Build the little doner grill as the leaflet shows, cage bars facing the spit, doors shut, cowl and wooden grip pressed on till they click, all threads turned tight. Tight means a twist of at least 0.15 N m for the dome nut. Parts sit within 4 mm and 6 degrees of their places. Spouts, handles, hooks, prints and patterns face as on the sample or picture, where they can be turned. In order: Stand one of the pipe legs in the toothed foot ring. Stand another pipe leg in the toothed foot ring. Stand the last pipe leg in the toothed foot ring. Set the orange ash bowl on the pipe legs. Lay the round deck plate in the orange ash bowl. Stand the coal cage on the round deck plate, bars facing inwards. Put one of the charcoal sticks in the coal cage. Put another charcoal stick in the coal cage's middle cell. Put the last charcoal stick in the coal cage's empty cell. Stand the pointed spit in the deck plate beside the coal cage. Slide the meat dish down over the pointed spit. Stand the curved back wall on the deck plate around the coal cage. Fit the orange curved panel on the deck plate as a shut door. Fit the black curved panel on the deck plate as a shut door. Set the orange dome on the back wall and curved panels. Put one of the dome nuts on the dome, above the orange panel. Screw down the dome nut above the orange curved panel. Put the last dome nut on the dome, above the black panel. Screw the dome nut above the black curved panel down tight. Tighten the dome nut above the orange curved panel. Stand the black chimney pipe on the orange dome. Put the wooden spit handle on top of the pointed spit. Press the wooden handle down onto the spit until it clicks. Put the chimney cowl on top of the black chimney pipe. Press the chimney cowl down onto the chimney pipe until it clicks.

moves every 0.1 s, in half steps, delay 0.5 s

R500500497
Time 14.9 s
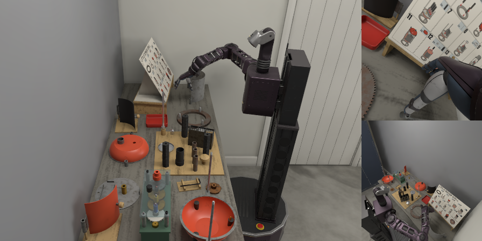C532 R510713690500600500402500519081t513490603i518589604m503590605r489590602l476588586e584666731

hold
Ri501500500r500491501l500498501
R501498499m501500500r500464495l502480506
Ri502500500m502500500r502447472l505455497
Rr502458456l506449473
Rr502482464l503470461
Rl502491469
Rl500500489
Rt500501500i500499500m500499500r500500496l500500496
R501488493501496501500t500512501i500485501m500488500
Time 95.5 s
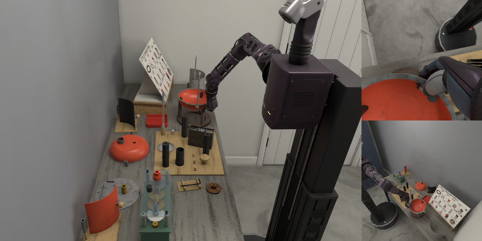C532 R544715637463569562551571452000t512537602i519546604m505548603r491537547l482536543e582615606

Rt500493501r500499504l500499503
Rr500498505
Rr500499505l500500501
Rr500499505
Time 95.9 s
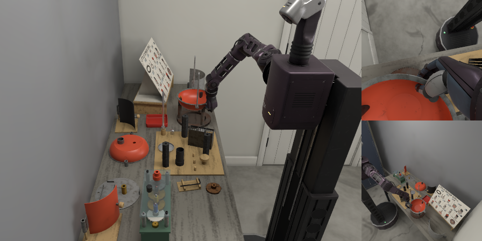C532 R543715638462568563550572453011t512530603i520553605m506555604r491536548l481535543e582615606

R499498499t500495500i500505500m500505500l501500501
R500490494l500500501
R503476489l500500501
R507460482l500500501
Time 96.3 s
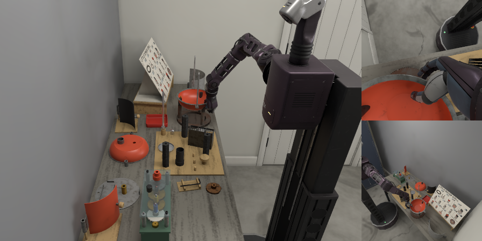C532 R544715638462568563550572453036t512515604i520564605m506564605r491534553l482533547e582615606

R511446477r500500499l500500501
R513434473500502500500r500500498
R508432472499506499500
R499440467494516497500l501500501
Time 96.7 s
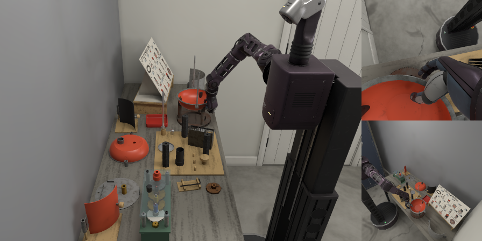C532 R544714638462568563550572453043t512512604i520567605m506567605r491534558l482533548e583615606

R487454462492526494500r500500499
R474464449489534494500
R466470438487538496500
R460472429487538496500
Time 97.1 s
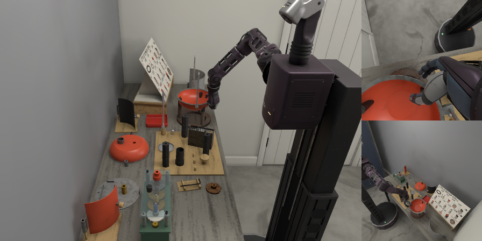C532 R545705634462568563550572452046t512510604i520569605m506569605r491534557l482533549e590609607

R456474422484538496500
R453478417486538497500
R449480412484538499500
R447482411486538500500
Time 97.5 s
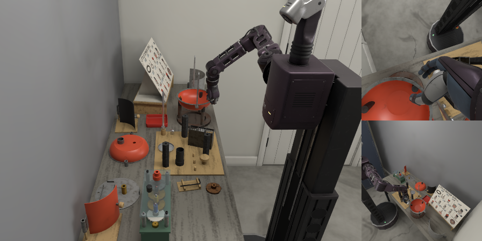C532 R544694627474572564543568441046t512510604i520569605m506569605r491534556l482533550e593606606

R446482410484538501500
R446482410486538503500
R446482407486538503500
R445484405487538504500
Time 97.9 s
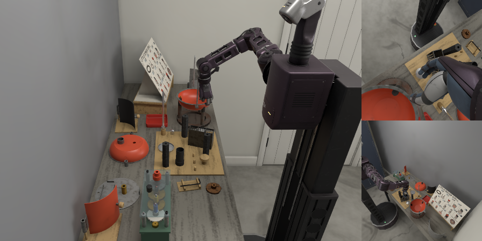C532 R536689611493579561527561425046t512510604i520569605m506569605r491534556l482533550e587609606

R442484403486538506500
R443486401486538509500e448510485
R443486401486538509500
R445486403489538509500
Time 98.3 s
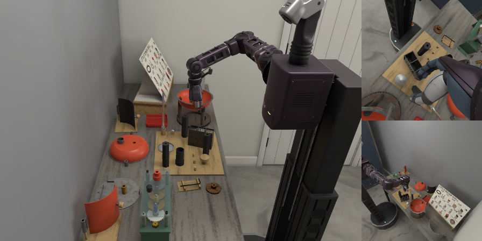C532 R526686593508585553505553415046t512510604i520569605m506569605r491534556l482533550e577613605

R445488403489540509500
R443486401489540511500
R442486400489538511500
R445488400490538513500
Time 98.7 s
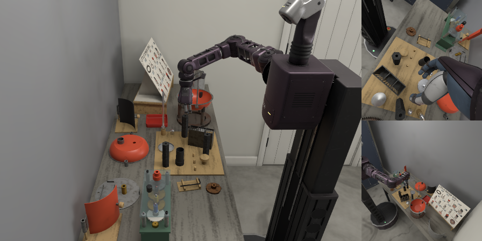C532 R515683574517590541480544412046t512510604i520569605m506569605r491534556l482533550e567616603

R445488400493538513500
R445488400493538513500
R445488403493538513500e442512451
R450490408494536514500e443510446
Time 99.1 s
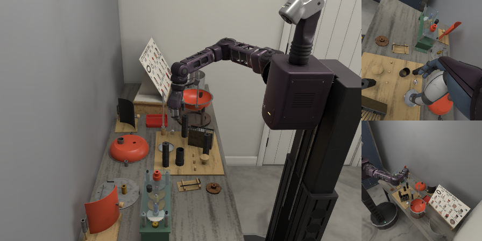C532 R503681554521593528454535418046t512510604i520569605m506569605r491534556l482533550e556619598

R457490418496530513500e452506452
R469492438496524510500
R480494460497516506500
R493498482
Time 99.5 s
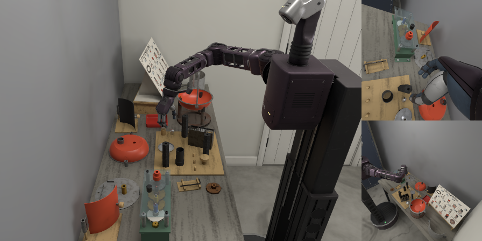C532 R491678533519596518432526432046t512510604i520569605m506569605r491534556l482533550e543622589

R500498494
hold
hold
hold
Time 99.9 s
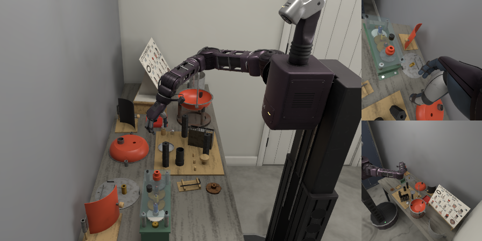C532 R482677517515598511417518447046t512510604i520569605m506569605r491534556l482533550e533624579

R501500499
hold
R501506499e501508501
R503518497e501518501
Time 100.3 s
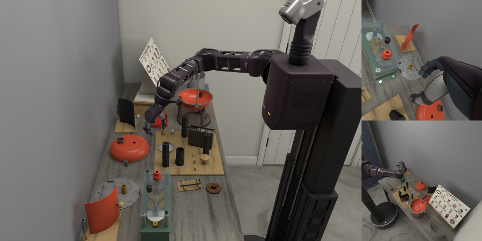C532 R480676515514598510415517450046t512510604i520569605m506569605r491534556l482533550e532624578

R503530497e501530501
R501540499e501538501
R501548499e501546501
R501552499e500550500
R503552497e500552500
R501548499e501548501
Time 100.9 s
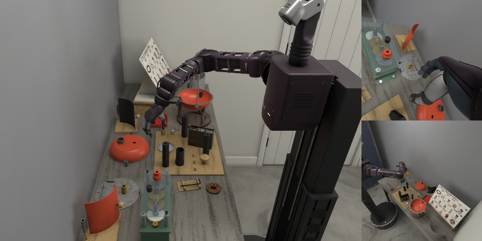C532 R480678515514599510415517450046t512510604i520569605m506569605r491534556l482533550e532626578

R501544499e501544501
R501540499e501542501
R503542497e500544500
R501542496e500544500
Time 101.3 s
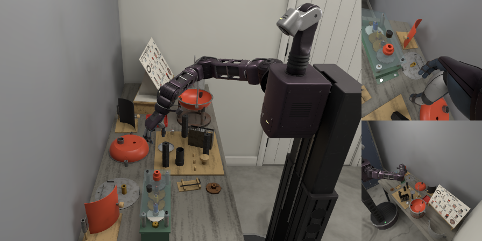C532 R480688515514598510415517450046t512510604i520569605m506569605r491534556l482533550e532635577

R501542499e500544500
R501540499e501542501
R501538499e501540501
R501538499e500538500
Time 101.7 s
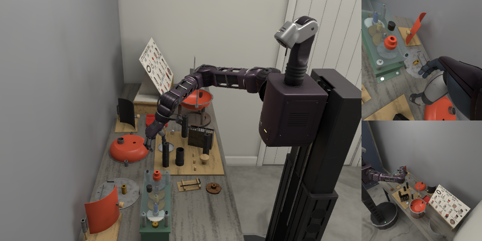C532 R480698515514598510415517450046t512510604i520569605m506569605r491534556l482533550e532644577

R501538499e501538501
R501536499e501538501
R501534499e501538501
R503534497e500536500
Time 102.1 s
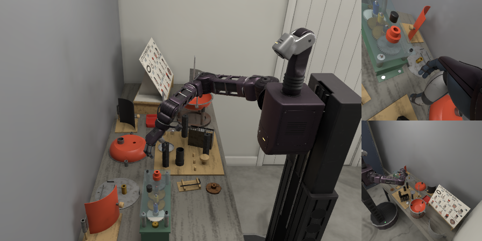C532 R480706515514598510415517450046t512510604i520569605m506569605r491534556l482533550e532653577

R503536497e500536500
R501534499e500536500
R501534499e501536501
R501530499e500534503
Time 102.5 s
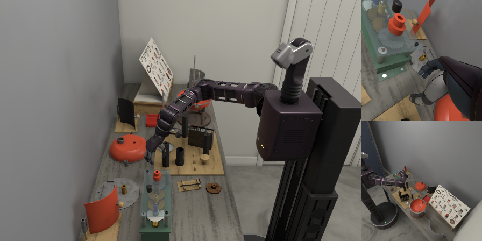C532 R480714515514598510415517450046t512510604i520569605m506569605r491534556l482533550e532661577

R501522499e500528503
R501510499
hold
hold
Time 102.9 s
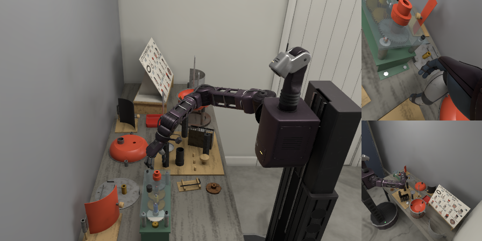C532 R480721515514598510415517450046t512510604i520569605m506569605r491534556l482533550e532669577

hold
hold
R489498492500506500500
R473496485500512500500
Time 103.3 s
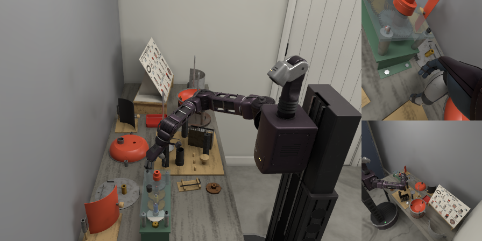C532 R480726515514598510415517450046t512510604i520569605m506569605r491534556l482533550e532674578

R453496473500518500500
R436496465501524499500
R425496456501530499500
R418496452500532500500
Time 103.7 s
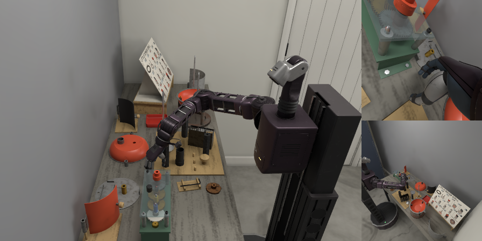C532 R480726515514598510415517450046t512510604i520569605m506569605r491534556l482533550e532674578

R414496451500534500500
R416496451501534501500
R426500455500530503500
R441506463499526504500
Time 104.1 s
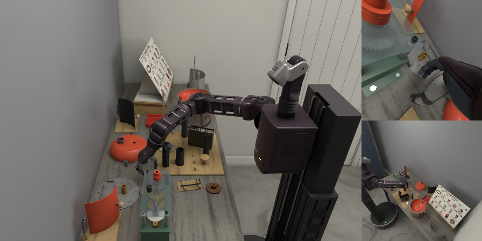C532 R470725509517598508409519462046t512510604i520569605m506569605r491534556l482533550e526674570

R462512479499520504500
R482514490501514504500
R493512496
R500504497500502503500
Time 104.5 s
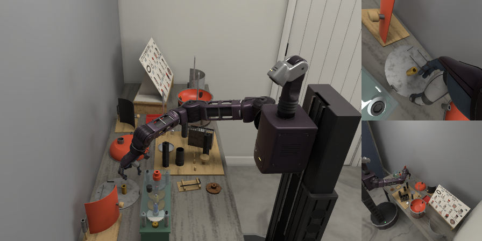C532 R453725499519598504403520484046t512510604i520569605m506569605r491534556l482533550e518674550

hold
R501498499
hold
hold
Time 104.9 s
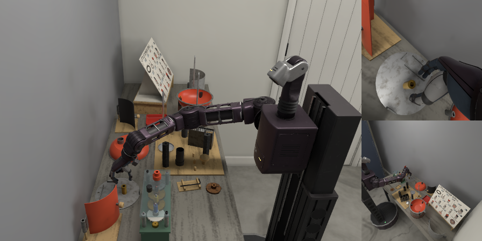C532 R446728496518598501402518497046t512510604i520569605m506569605r491534556l482533550e515675537

R501512496
R503524494
R503536494
R503536497500502500500
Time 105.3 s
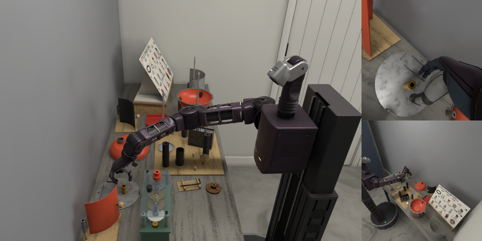C532 R445728495517599501402517497046t512510604i520569605m506569605r491534556l482533550e515675537

R503534500
R504526499
R503516497
hold
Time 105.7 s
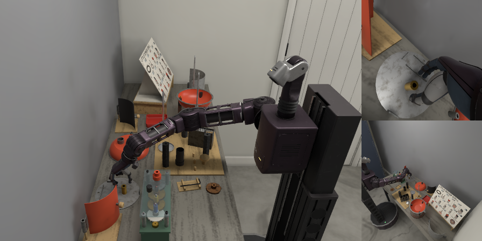C532 R445731495517599500402517497046t512510604i520569605m506569605r491534556l482533550e515676536

hold
hold
hold
hold
